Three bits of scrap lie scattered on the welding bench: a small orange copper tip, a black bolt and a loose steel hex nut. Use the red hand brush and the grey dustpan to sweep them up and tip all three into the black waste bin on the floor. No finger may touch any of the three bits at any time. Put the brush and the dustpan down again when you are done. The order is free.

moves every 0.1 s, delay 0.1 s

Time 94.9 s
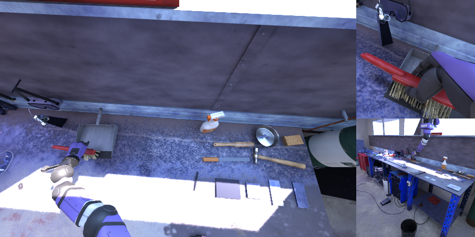C569 R346688270457590507502493600030t517520622i520565623m504563622r488561619l472593603e437621202 E505569

R502502516505500500500
R501501518
R502500517501500501500
R502499514
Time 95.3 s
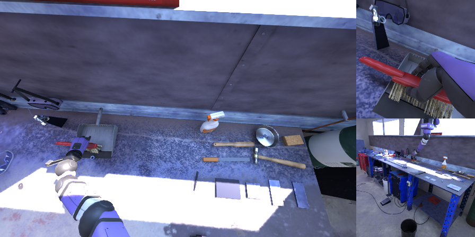C569 R347688278458590512501487599030t515520622i521565623m504564622r487562619l472593603e435617206 E505569

R501494511
R500485509
R501473505
R503464498
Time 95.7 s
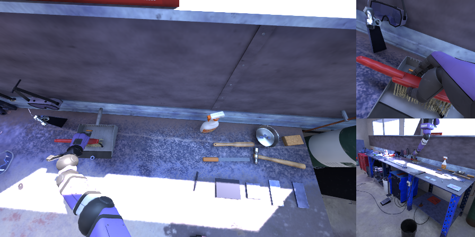C569 R347685283457590512501487599030t513520622i521565623m504565622r487564620l472593603e435617209 E505569

R510466485t505542482i499476492m500486495r501493498
R520476473500499500500
R528488464
R530494462500499500500
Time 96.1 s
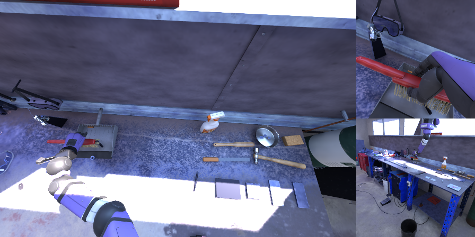C569 R352672277457590512501487599030t512520622i519565623m504565622r487564620l472593603e444626202 E505569

R529497462
R527498466500499500500
R519498474t506542482m501487495
R513499483
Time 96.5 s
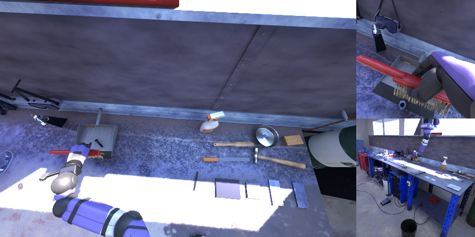C569 R364670262457589512500487599030t512520622i518565623m503564622r487564620l472593603e457635192 E505569

R505498492
hold
hold
hold
